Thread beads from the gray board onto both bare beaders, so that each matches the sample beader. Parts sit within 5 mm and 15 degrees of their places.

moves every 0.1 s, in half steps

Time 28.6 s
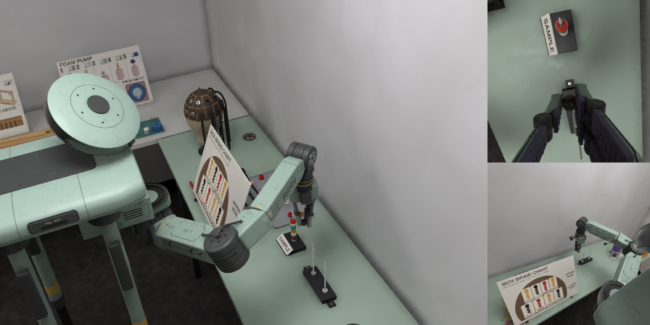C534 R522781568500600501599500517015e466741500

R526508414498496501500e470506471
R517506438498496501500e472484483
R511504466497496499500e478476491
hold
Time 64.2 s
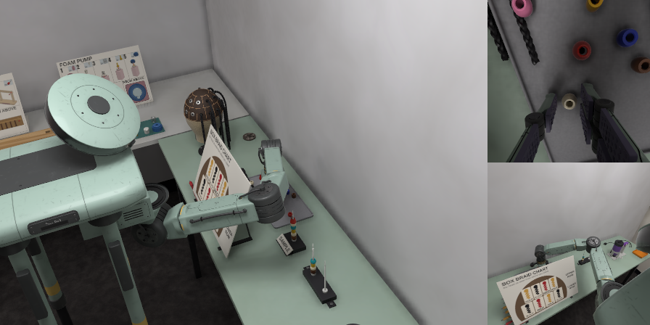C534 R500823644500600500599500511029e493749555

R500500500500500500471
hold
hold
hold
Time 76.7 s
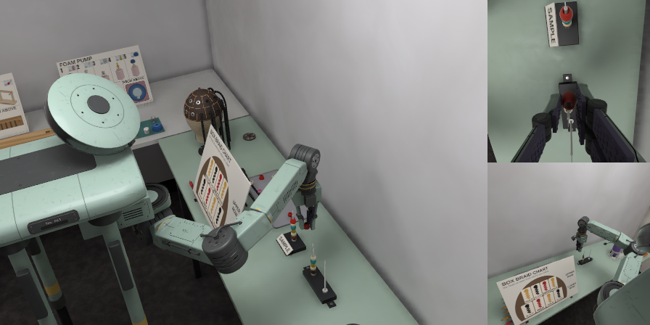C534 R523781565499600500596500527017e465741499

R518508429
R512506451e479498482
R504504477e486492492
Re493492498
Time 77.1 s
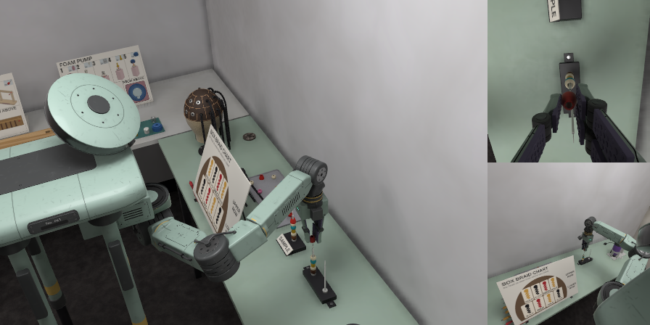C534 R526782553499600500596500528017e460741495

hold
hold
R502508499
R504520499
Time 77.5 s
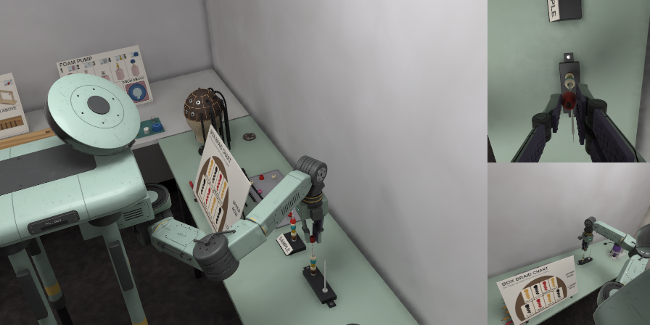C534 R526783554500600500596500528017e460741495

R504530499
R502536499
R500544500
R498552501
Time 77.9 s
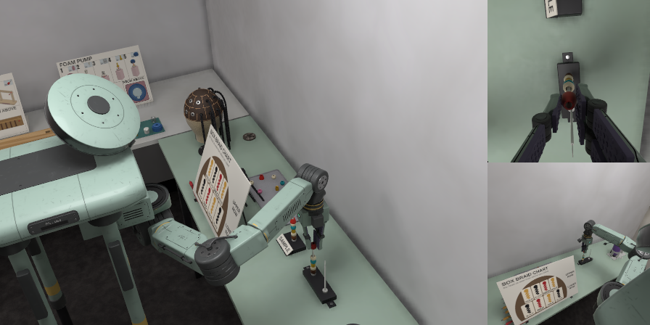C534 R526791553499600500596501528017e460745494

R500546500
R500536500
R500520500
R500506500
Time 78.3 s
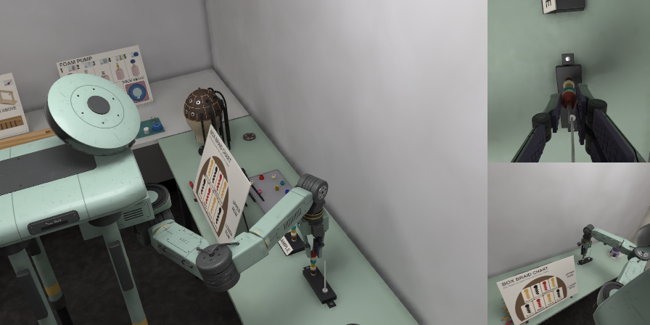C534 R526798553499600500596501528017e460749493

hold
hold
R500500500500500500512
hold
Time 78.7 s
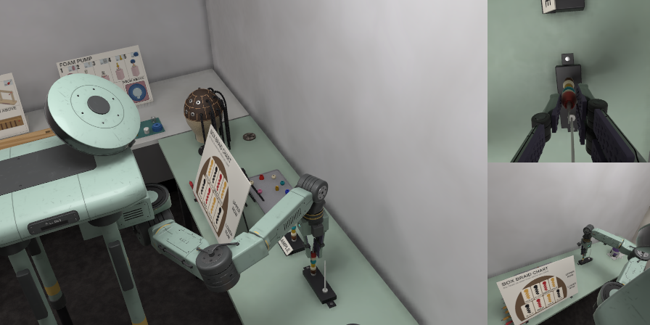C534 R526798553500600500596500528021e460749493

hold
hold
hold
hold
R500490500
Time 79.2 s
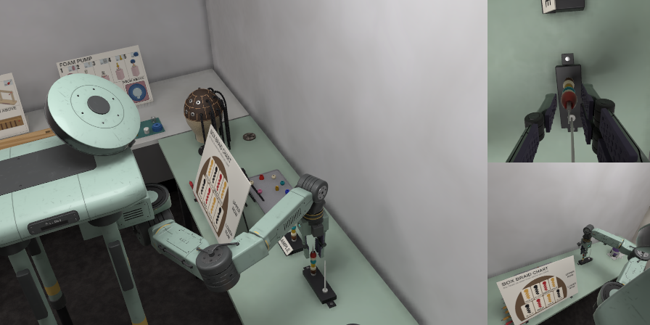C534 R526798553499600500596500528030e460749493

R500474500
R500450500
R498424501
R479420508
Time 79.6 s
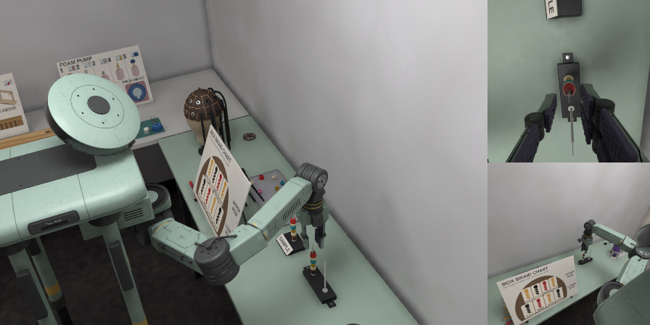C534 R526786554500600500596500528030e460744494

R448438521
R422462531
R409478536
R409490536
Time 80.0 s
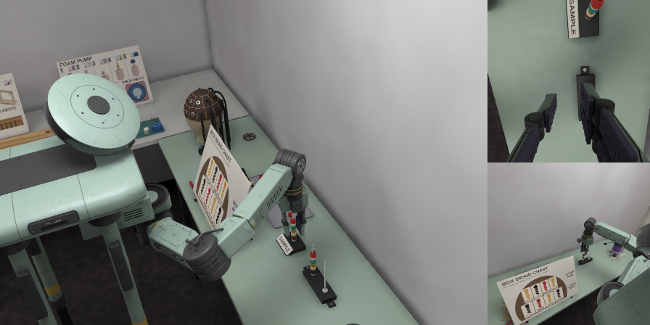C534 R510778560500600500596500528030e455738492

R414494534
R431496528
R452496520
R470498511
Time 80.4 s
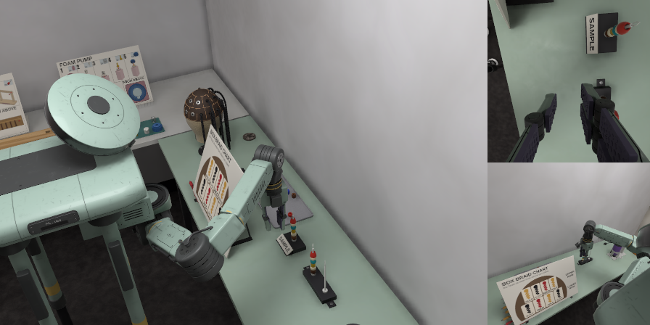C534 R497777565500600500596500528030e450736490

R487500505
hold
hold
B501499500
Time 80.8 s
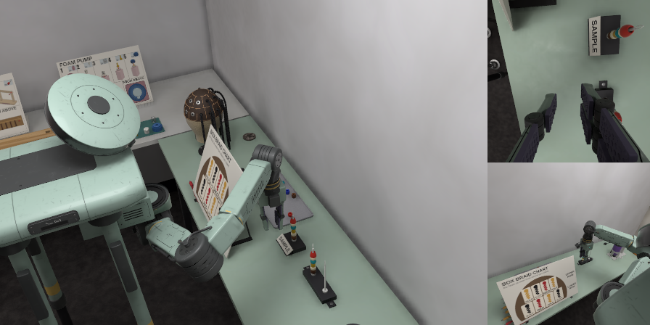C534 R496777565500600500596500528030e450736490

B505494500
B510486500
B516478501
B521472501
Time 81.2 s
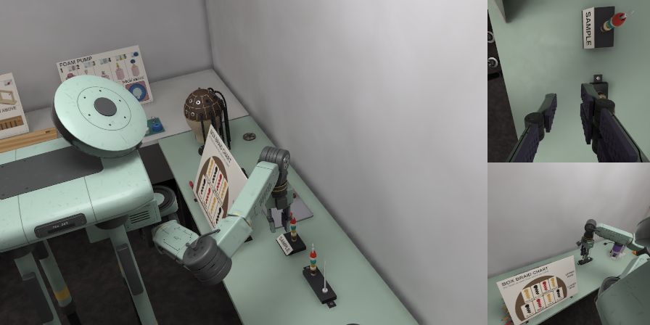C534 R503777561500600500596500528030e455736487

B525467501
B528463500
B530460500
B531458500
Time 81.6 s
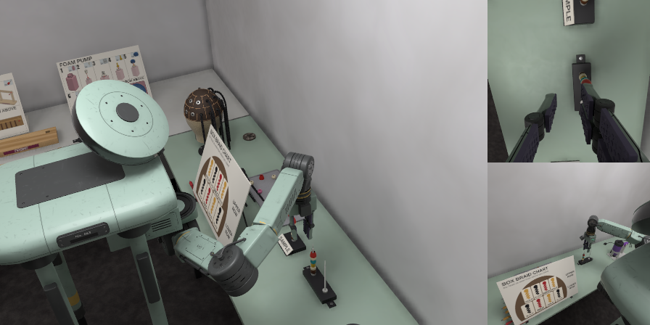C534 R520777551500600500596500528030e472736477

B530460501
B529461501
B527464501
B524468500
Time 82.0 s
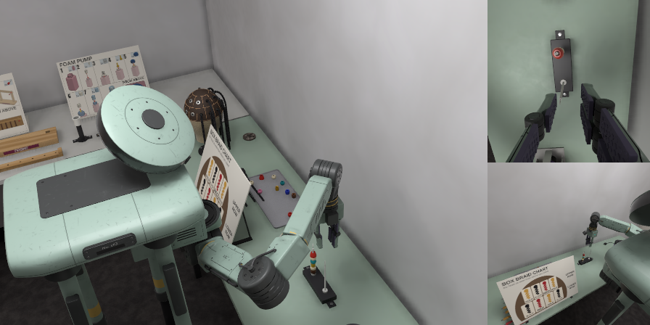C534 R537777541499600500596500528030e489736467

B520473500
B515479500
B510487501
hold
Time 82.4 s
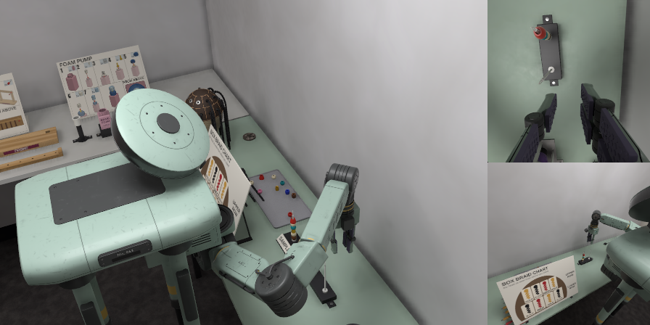C534 R545778536499600500596501529030e499736461

hold
hold
hold
hold
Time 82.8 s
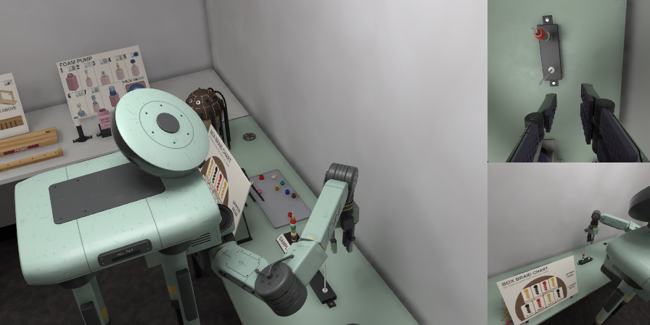C534 R545777536499600500596500529030e499736461

hold
hold
R495506521
R491512546500498500500
R483520576
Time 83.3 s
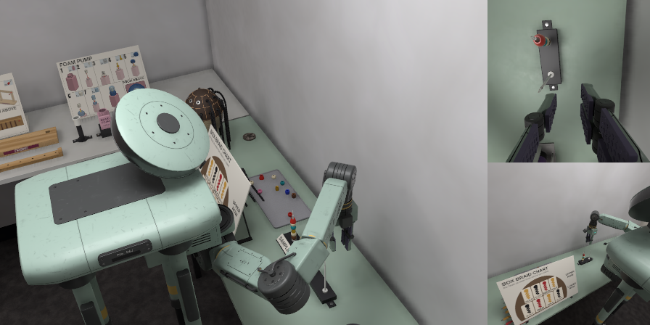C534 R544779541500600500596500529030e502735463

R477526596500498500500
R476530609
R476530609500498500500e573500571
R477528611e580516579
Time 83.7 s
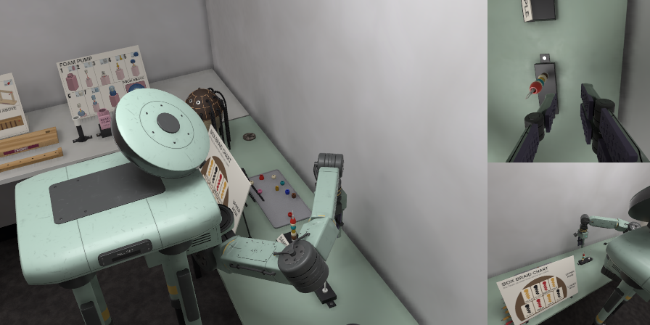C534 R539784562499600499595501530029e515733476

R475530611502498499500e574514586
R476528609502498499500e563504590
R475530611502498499500e566524599
R477530611502498499500e559528604
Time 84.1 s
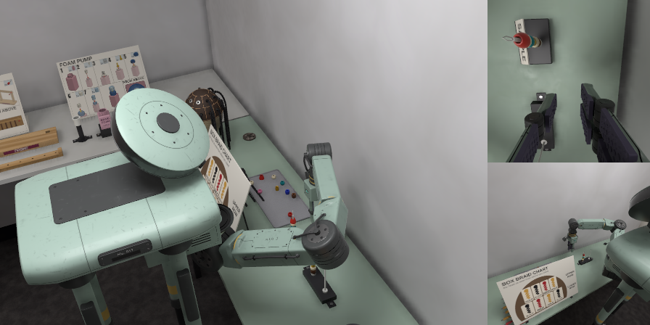C534 R534791585500600499595501532030e530736496

R477530611e545514607
R475528611502498499500e535506608
R476528609
R478530610502498499500
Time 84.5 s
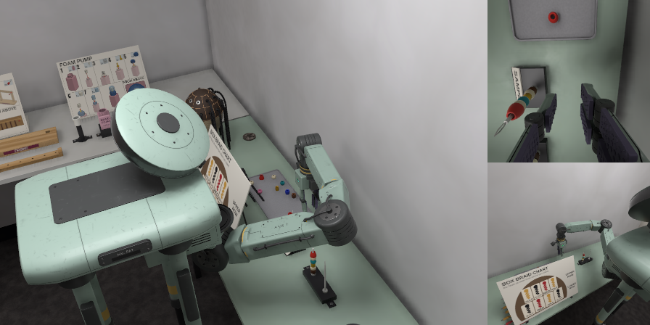C534 R529797608499600499594501533030e538738519

R477530613
R476530609502498499500
R477530611
R477530611502498499500
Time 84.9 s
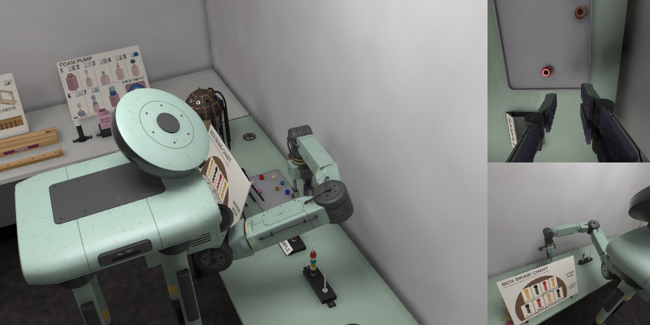C534 R524803632499600499594501534030e540741543

R478530608
R479536601502498499500
R482542590502498499500
R489542564
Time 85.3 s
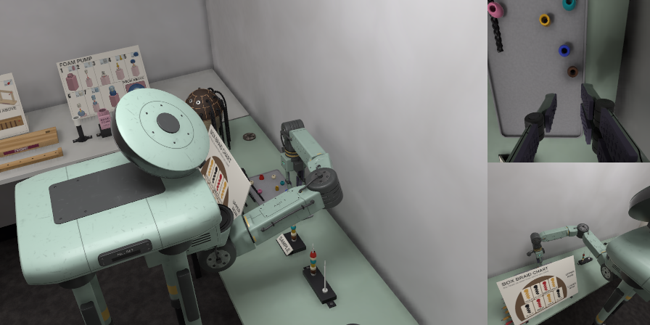C534 R519811653499600499594501535030e536746565

R495536532504498499500
R502520510
R501508502
hold
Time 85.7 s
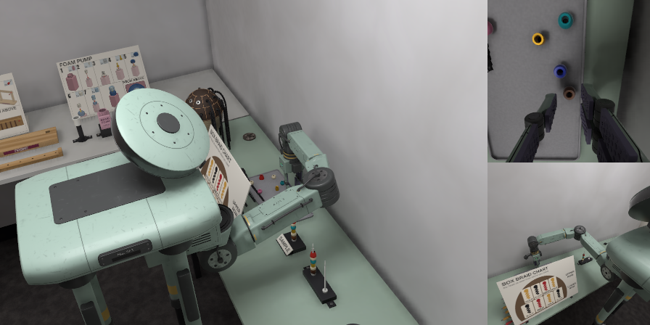C534 R518816657500600500593500536030e535749569

R500500500500500500500
hold
R500502500
R502512499
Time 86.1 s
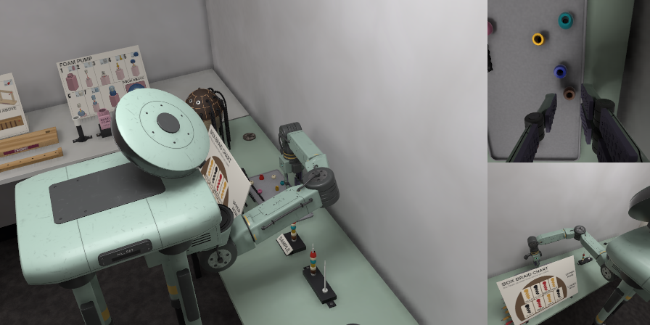C534 R518816657500600500593500536030e535749569

R500522500
R500526500
R500522500
R503516501
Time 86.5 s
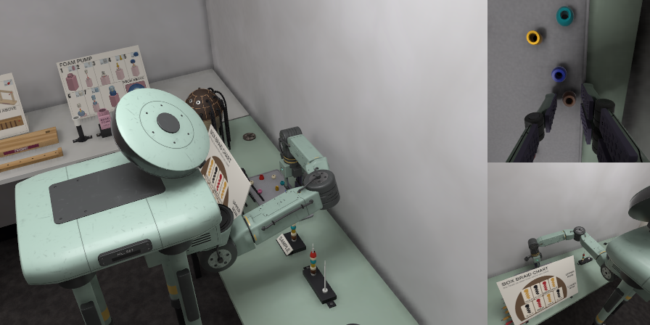C534 R518821657500600500593500536029e535751569

R501510502
hold
hold
R500500500500500500471
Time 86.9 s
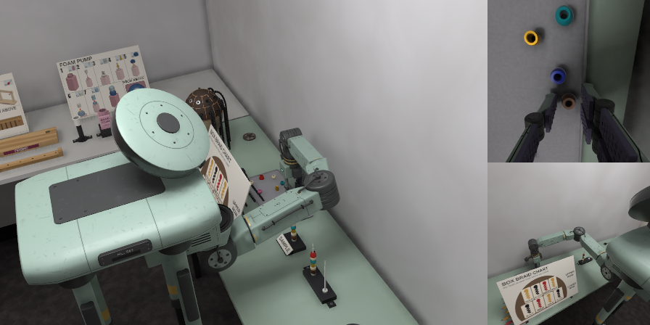C534 R518822657500600500593500536029e535752569

hold
hold
hold
hold
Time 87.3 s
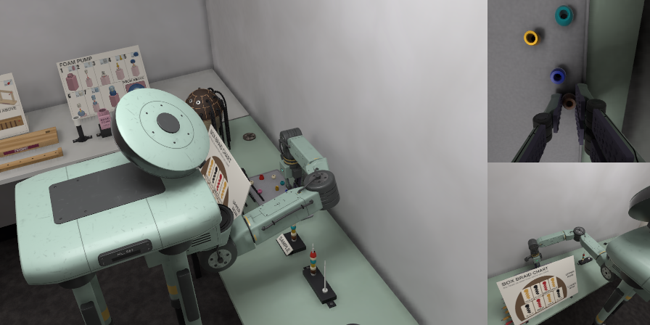C534 R518822657500600500593500536016e535752569

hold
R499496498
R499480498
R502460493
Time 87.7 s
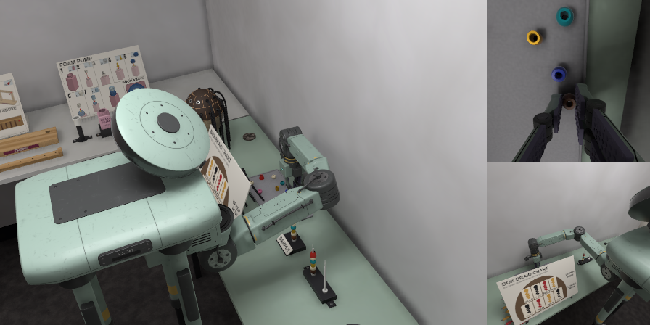C534 R518819657500600500593500536015e535751569

R509444467500502500500
R516438434500504500500
R520442410500504500500
R523452400498504501500
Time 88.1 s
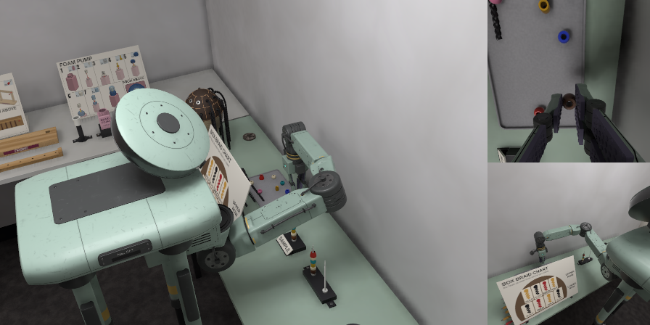C534 R521807643501600501594499534015e538744557

R524458397496504501500
R525458395498504501500
R524460396498504501500
R524460396498504501500
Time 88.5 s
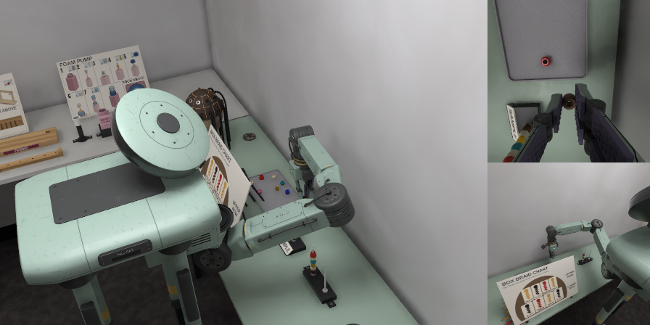C534 R526799622501600501595499531015e539738534

R524462397498504501500
R524460397498504501500
R523462394499504503500
R521464394499504503500
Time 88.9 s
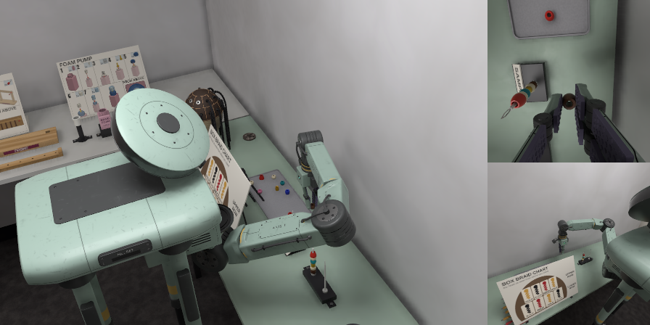C534 R531790600500600501596499529015e536735512

R518468391498504501500
R515470390496504501500
R513474389498504501500
R509478390498504501500
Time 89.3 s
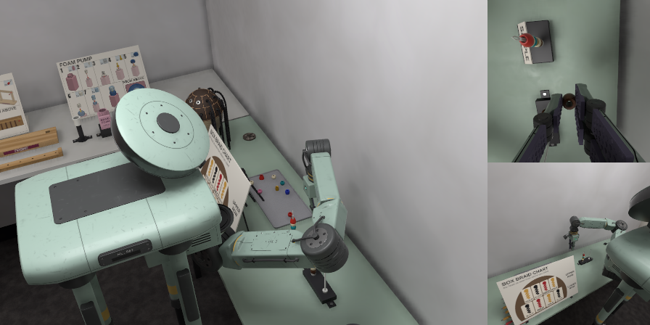C534 R534784578500600501597499526015e528735491

R506482387498504501500
R502486389498504501500
R499492386498504501500
R495496387498504501500e418516415
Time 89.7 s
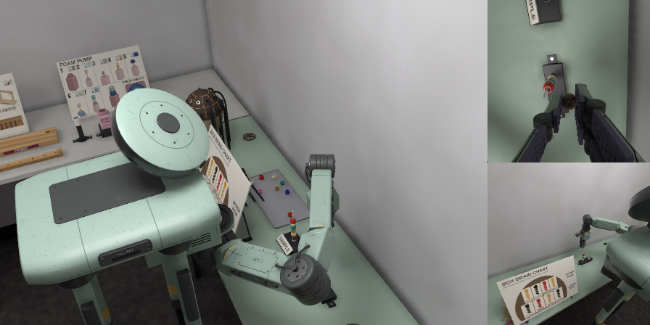C534 R534782554501600501597499523015e514740470

R494498396499504503500e409500427
R493498405498504501500e413502438
R495500427498504501500e429496456
R497502450498504501500e441482473
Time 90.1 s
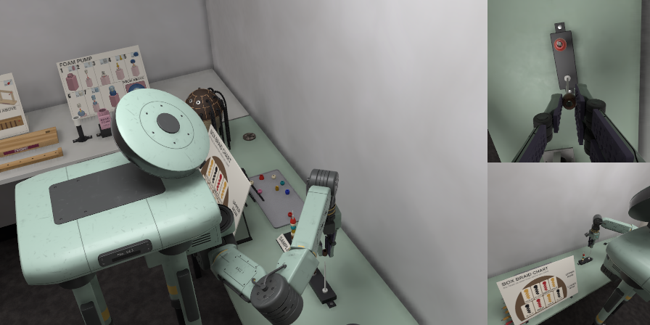C534 R533782536500600500598500520015e496741457

R497500475e466480489
Re489490498
hold
hold
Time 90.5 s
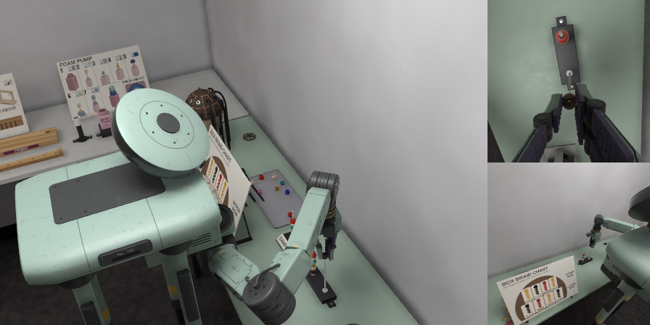C534 R533782534500600500598500520015e492738456

R503510501
R503520503
R501528504
R501534502
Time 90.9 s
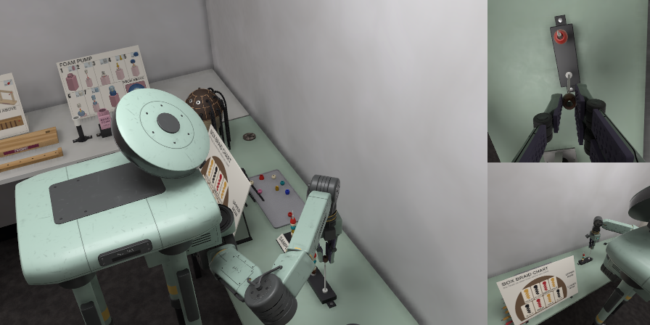C534 R533786535500600500598500520015e493739456

R500542500
R500548500
R500560500
R500566500
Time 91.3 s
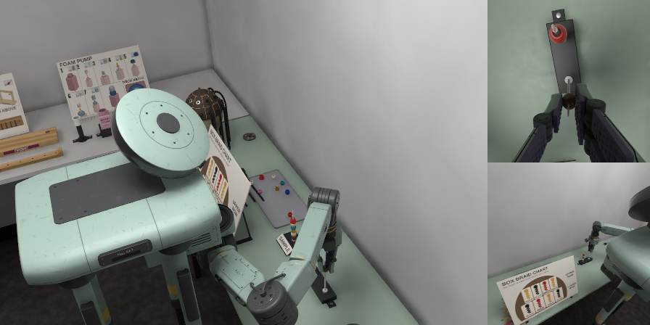C534 R533797535500600499598500520015e494744455

R500568500
R498562501
R498548501
R500532500
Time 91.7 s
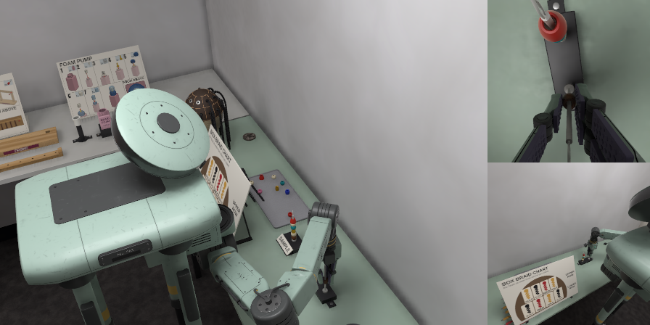C534 R533809535500600500598500520015e495750453

R500516500
hold
hold
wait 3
R501500497
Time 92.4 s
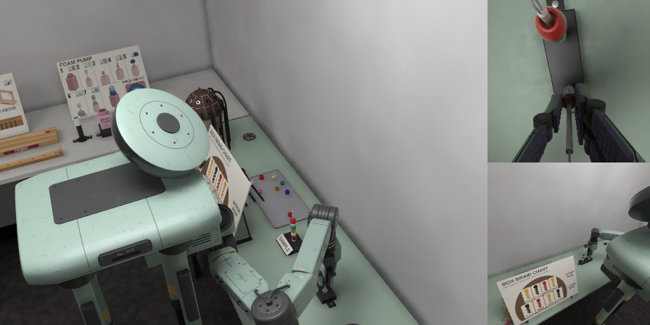C534 R533810535500600500598500520015e495751453

hold
hold
hold
R500500500500500500514
hold
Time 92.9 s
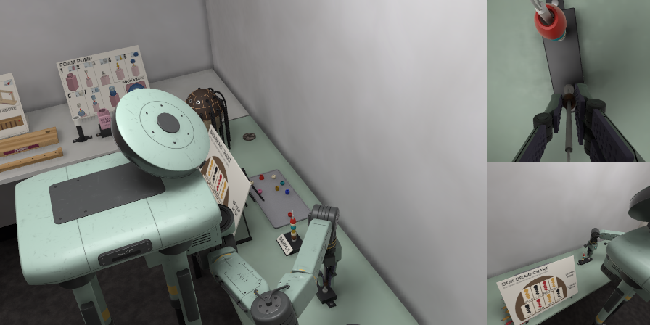C534 R533810535500600500598500520016e494751453

hold
hold
hold
hold
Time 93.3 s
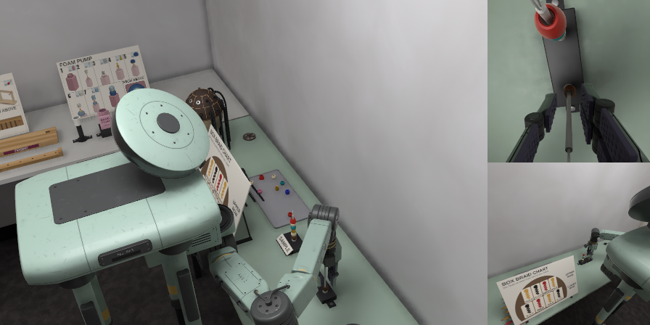C534 R533810535500600500598500520029e494751453

R500488500
R500466500
R500436500
R500408500
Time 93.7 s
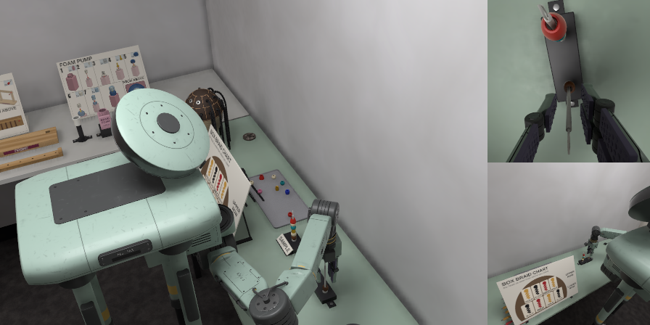C534 R533804535500600500598500519029e494748454

R498392505
R494390517
R484414544
R471452579
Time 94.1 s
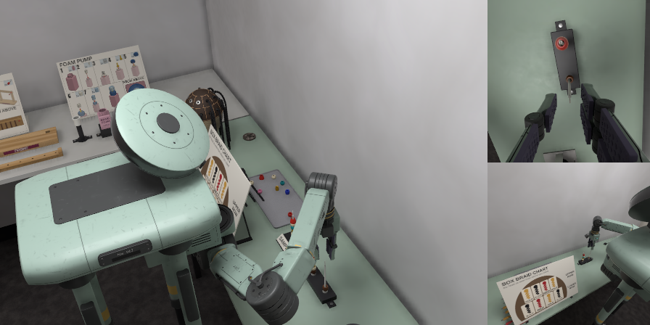C534 R532782539500600500598500520029e495737458

R463482603
R459496609e581476570
R457500609e586488579
R458502611e592500590
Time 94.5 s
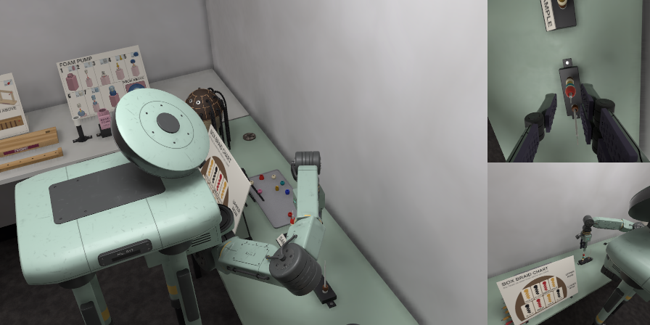C534 R523780561500600499598500520029e511730473

R459502611e592508601
R458502613e585506611
R459502611e572506616
R459504609e562506622
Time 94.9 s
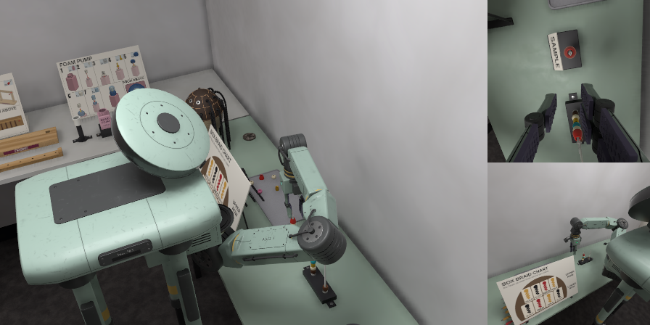C534 R515780584500600499598500520029e528730496

R458508611e555516627
R458514611e544516631
R459520611e527508626
R461522608e513502619
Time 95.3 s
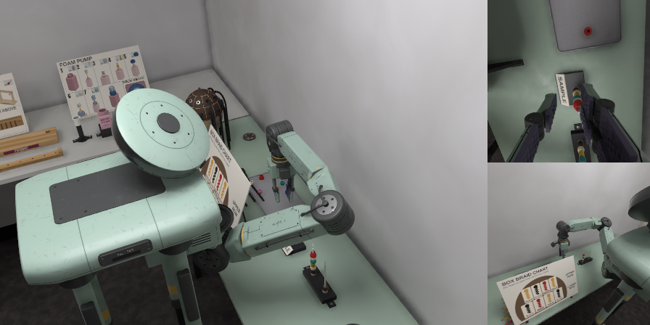C534 R506783607500600499598500520029e537732523

R459526609e512524626
R460530606e506532621
R461536608
R462538605
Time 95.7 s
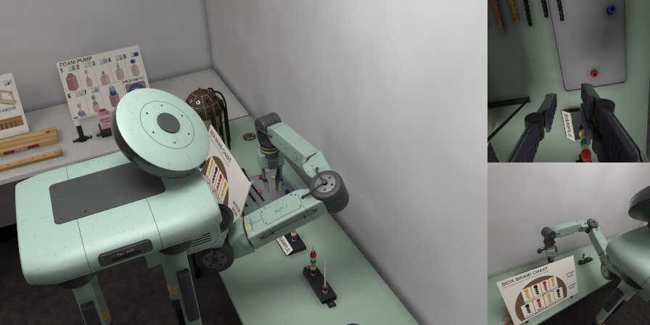C534 R497789629500600499598501520029e537736549

R463540603
R463542603
R463544603
R463542603
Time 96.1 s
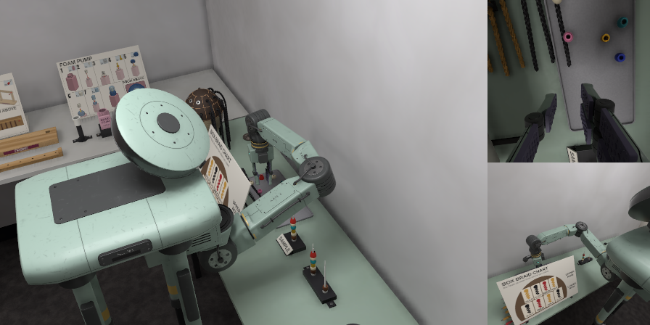C534 R489797651500600499598501520029e531740571

R464544605
R463542603
R465546598
R470552592
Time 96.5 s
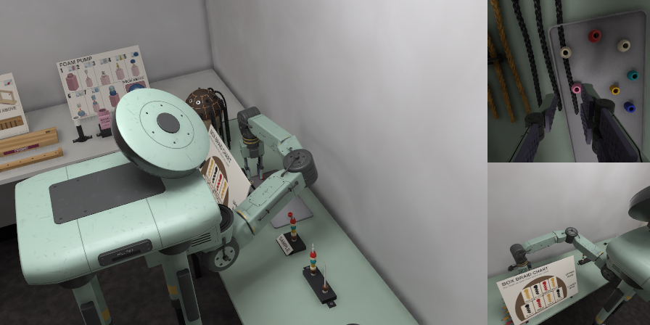C534 R481806672500600498598501520029e519746591

R477554570
R486548543
R498532518
hold
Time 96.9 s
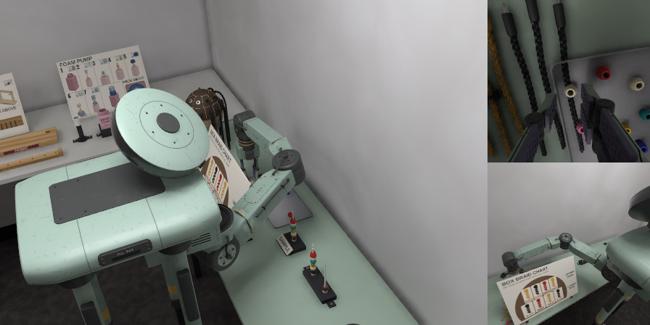C534 R477815682500600499598500519029e512752600

R503504501
hold
hold
R502512499
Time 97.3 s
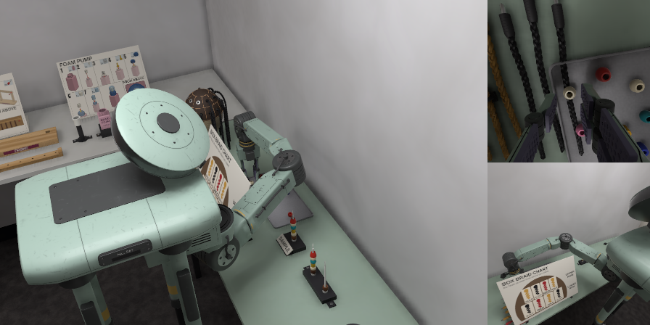C534 R477816682500600500598500520029e513752599

R503522501
R501526502
R500522500
R500516500
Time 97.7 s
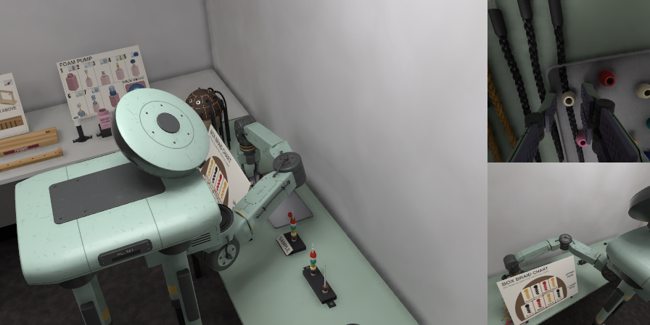C534 R478821682500600500598500520029e513754600

R500510500
hold
R500502500
R500500500500500500471
hold
